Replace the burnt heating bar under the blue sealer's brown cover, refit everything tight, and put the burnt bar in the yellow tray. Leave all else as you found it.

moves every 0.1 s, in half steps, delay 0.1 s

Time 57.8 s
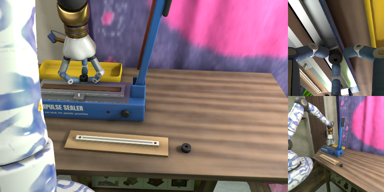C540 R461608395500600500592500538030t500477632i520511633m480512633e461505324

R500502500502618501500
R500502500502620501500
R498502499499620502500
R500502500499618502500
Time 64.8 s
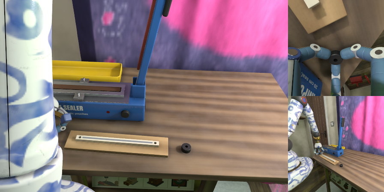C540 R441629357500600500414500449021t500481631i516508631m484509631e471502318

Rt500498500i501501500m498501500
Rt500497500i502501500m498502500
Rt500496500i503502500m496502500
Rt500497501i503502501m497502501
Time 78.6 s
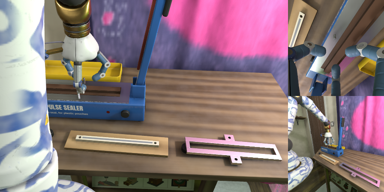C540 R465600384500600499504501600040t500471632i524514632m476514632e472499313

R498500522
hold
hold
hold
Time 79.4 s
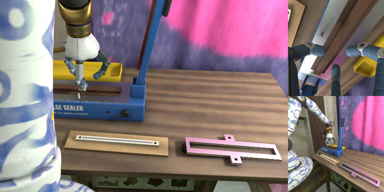C540 R465606387500600500504500600041t500471633i524514632m476514632e473502318

R501536498
R501526498
R500514500501500498500
hold
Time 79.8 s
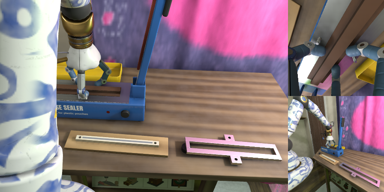C540 R465611387500600500504500600040t500472632i524514632m476514632e473503320

hold
Rt500503501i498499501m502499501
Rt500509501i493496501m507496501
Rt500501500i499500500m501500500
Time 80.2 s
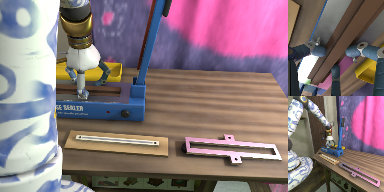C540 R465611387500600500504500600038t500473632i523514632m477513632e473503320

Rt500502499i497498498m503498498
Rt500504498i495497497m506497497
Ri493496497m507496497
Rt500504499i495497498
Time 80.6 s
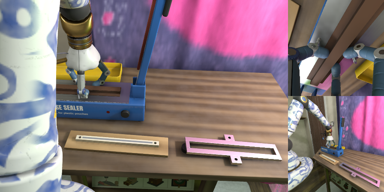C540 R465611387500600500504500600025t500479631i517511630m483510631e473503320

Rt500504499i496497498
Rt500505499i497497499m503496499
hold
Ri497496499
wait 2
R500498500
R500490500t500505498i498496498m502495498
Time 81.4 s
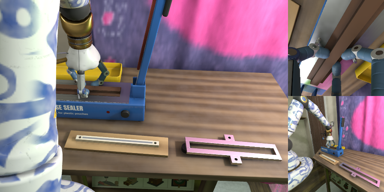C540 R465611387500600500504500600022t500479632i515510631m485510631e473503320

R500484500
R500480500
R500478500
R500476500i499495498
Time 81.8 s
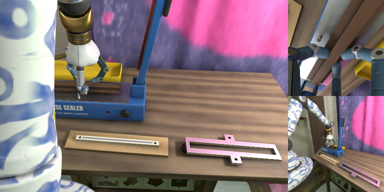C540 R465607387500600500504500600022t500479632i515510631m485510631e472502318

R501486498
hold
R500502500
hold
R500502496
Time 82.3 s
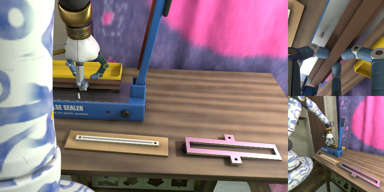C540 R465604387500600500504500600022t500479632i515510631m485510631e472501317

R508502472
R515502444
R523502416t500506497i500495499m501494498
R528504400
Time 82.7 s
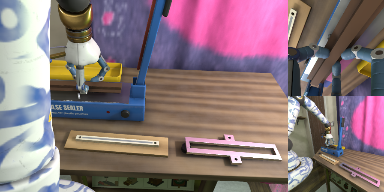C540 R467604379500600501504499600022t500479632i515510631m485510631e472497308

R536510393
R544514393
R550518397
R558520400
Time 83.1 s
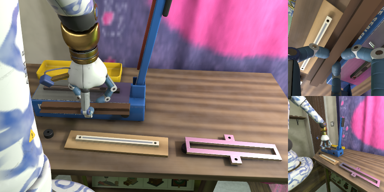C540 R475606358500600501504499600022t500479632i516510631m485510631e469493292

R568520408
R577518416
R592518437
R605518458
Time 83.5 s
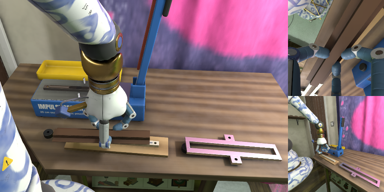C540 R490610339500600501504499600022t500479632i516510631m485510631e468492283

R612520481
R615520499
R612518519
R609518536
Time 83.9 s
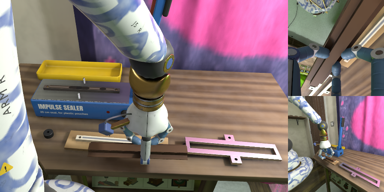C540 R512613336499600501504499600022t500479632i516510631m485510631e478494293

R607518551
R603518562
R597518568
R594518573e567544555
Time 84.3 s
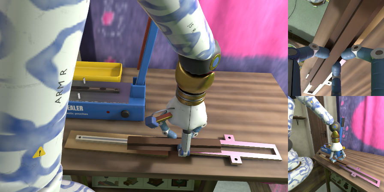C540 R530616345499600500504500600022t500479632i516510631m485510631e488498303

R592518577
R590518580
R585520584
R581520586
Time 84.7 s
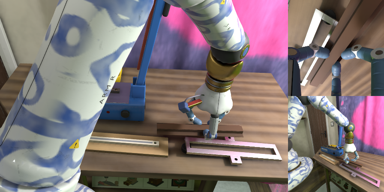C540 R551620362499600500504500600022t500479632i516510631m485510631e505512318

R574520582
R562522571m500495498
R540528545
R516532519
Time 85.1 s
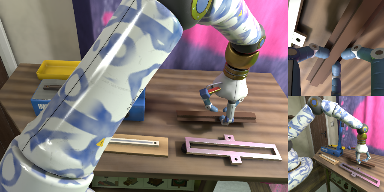C540 R565624377499600500504500600022t500479632i516510631m485510631e514526327

R501528505
R499524502
hold
R500506500
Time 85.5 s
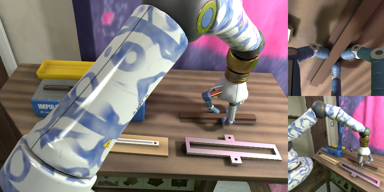C540 R566629378500600500504500600023t500479632i516510631m484510631e515528328

hold
hold
Rt500503498i500497499m500497499
Rt500501500i499500500m500499500
Rt500499500i501501500m499501500
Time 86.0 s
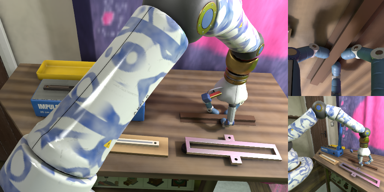C540 R566629378500600500504500600023t500478632i516510631m484510631e515528328

Rt500498500i502501500m498501500
Rt500498500i503501500m498501500
Rt500497500i503501500m497501500
Rt500495500i506503501m494503501
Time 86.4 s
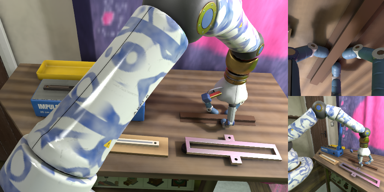C540 R566629378500600500504500600029t500476632i518512631m482511631e515528328

Rt500496500
Ri504502501m496502501
hold
R498490499i502500500
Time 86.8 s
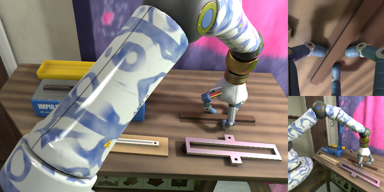C540 R566629378500600500504500600039t500472632i523514632m477514632e515528328

R494466494m499500500
R475456480t500503500i498498499m502499499
R445466455t500506499i495497498m505497498
R423478437t500501500i499500500m501499500
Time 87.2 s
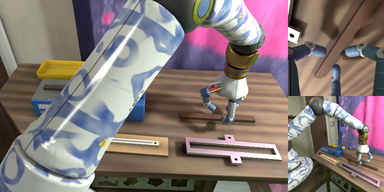C540 R560622374500600501504499600035t500475632i522513632m478513632e510519324

R415484432t500499501i501500501
R411484434
R409484438
R405484440
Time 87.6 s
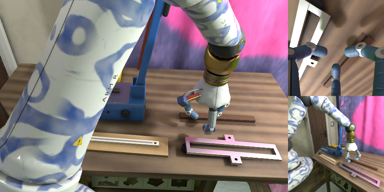C540 R543618361501600501504499600036t500474633i523513632m478513632e498506313

R403484444
R402484450
R400484460
R395484469
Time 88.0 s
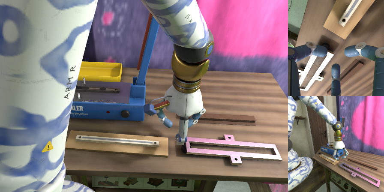C540 R522614350501600501504499600036t500474633i523513633m478513632e484497302

R394484478
R392484489
R391484502
R393484522
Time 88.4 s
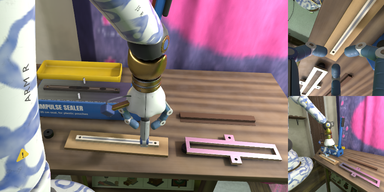C540 R501610347501600501504499600036t500474633i523513633m478513632e474493293

R398482541
R409482557
R415482570
R424484580
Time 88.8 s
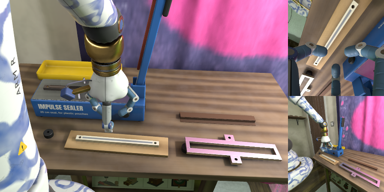C540 R482606358501600500504500600036t500474633i523513633m478513632e470493294

R432484590
R443482594
R452482599
R462486589
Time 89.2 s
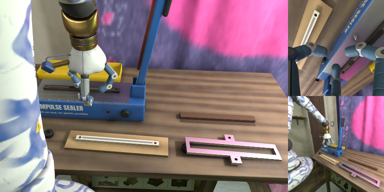C540 R469602376501600500504500600036t500474633i523513633m478513632e471497307

R473490572
R482494545
hold
R498500503
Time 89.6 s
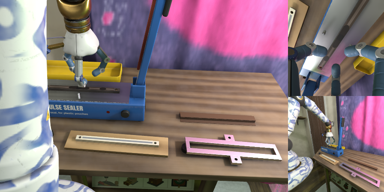C540 R465600387501600500504500600036t500474633i523513633m478513632e471500315

hold
hold
R502522501
R502540501
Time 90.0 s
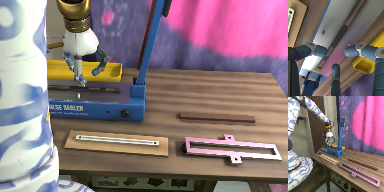C540 R465601387500600500504500600036t500474633i523513633m478513632e471500315

R500550500
R500546500
R500536500
R500526500
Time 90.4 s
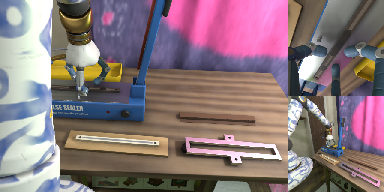C540 R465610387500600500504500600036t500474633i523513633m478513632e471502319

hold
hold
Rt500503500i498499500m502499500
R500504500t500508500i493496500m507496500
Rt500503500i497499500m503498500
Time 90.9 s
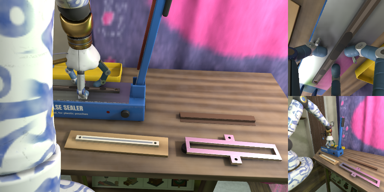C540 R465611387500600500504500600033t500476632i522512632m479512632e471503320

Rt500502499i496498498m503498498
Rt500504498i494497496m506497496
Rt500505498i493496496m507496496
Rt500504498
